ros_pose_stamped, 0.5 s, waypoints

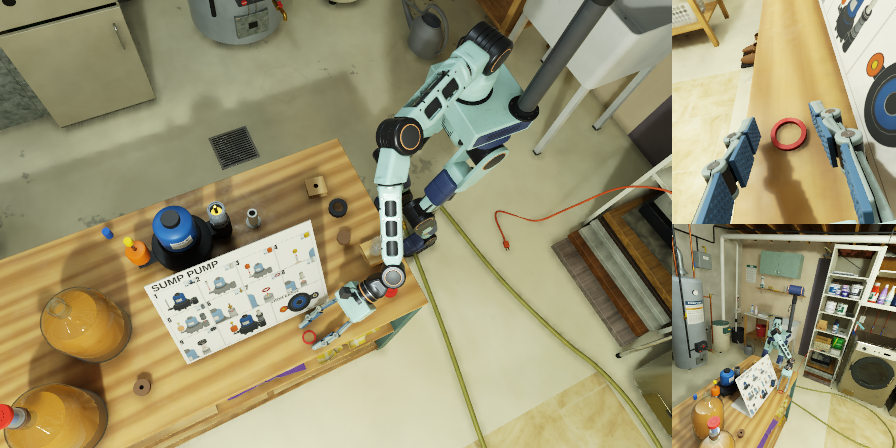R 708 449 30, 84 13 -52, 15 -99 0, 56. Base. Camera 862 679 1388, -23 -34 -91, -91 41 8
pose: {position: {x: 0.7077, y: 0.4487, z: 0.0299}, orientation: {x: -0.869, y: -0.066, z: -0.489, w: 0.036}}
gripper: {position: 0.0555}
base: {forward: 0.0000, left: 0.0000, turn_left: 0.000}

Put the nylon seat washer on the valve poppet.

pose: {position: {x: 0.7076, y: 0.4479, z: 0.0176}, orientation: {x: -0.869, y: -0.066, z: -0.489, w: 0.036}}
base: {forward: 0.0000, left: -0.0001, turn_left: 0.000}
